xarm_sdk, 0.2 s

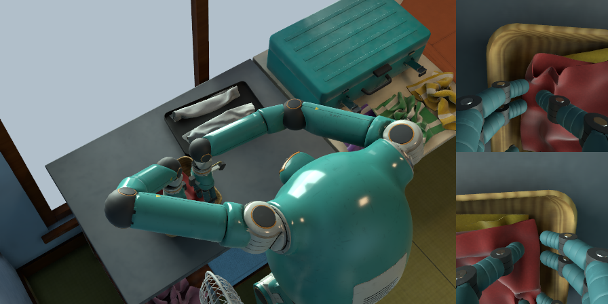R 332 221 837, -14 8 -99, -99 -9 13, 16, tips 0 -17 145, 12 17 147, -12 16 147. L 327 313 837, -12 0 -99, 99 10 -12, 7, tips 0 13 145, 12 -11 146, -12 -12 146. Base. Camera -393 620 2466, 43 -29 -85, -53 -85 2
right.set_servo_cartesian([332.1, 220.9, 837.0, 172.6, 5.2, -85.6])
right.set_gripper_position(107)
right.move_thumb(0.0, -16.7, 145.2)
right.move_index(11.5, 16.6, 147.0)
right.move_middle(-11.5, 16.0, 146.6)
left.set_servo_cartesian([326.9, 313.1, 836.9, -172.9, -0.5, 95.5])
left.set_gripper_position(50)
left.move_thumb(0.0, 12.7, 144.7)
left.move_index(11.5, -11.2, 146.2)
left.move_middle(-11.5, -12.3, 145.7)
base.move(0.0, 0.0, 0.0)

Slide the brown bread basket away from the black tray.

right.set_servo_cartesian([328.2, 220.5, 848.1, 171.0, 5.1, -85.8])
right.move_thumb(0.0, -17.6, 145.4)
right.move_index(11.5, 16.2, 147.1)
right.move_middle(-11.5, 15.8, 146.5)
left.set_servo_cartesian([322.5, 311.8, 846.9, -171.1, -0.5, 95.5])
left.set_gripper_position(105)
left.move_thumb(0.0, 16.6, 145.7)
left.move_index(11.5, -16.2, 147.1)
left.move_middle(-11.5, -16.3, 146.7)
base.move(-0.1, 0.0, 0.0)
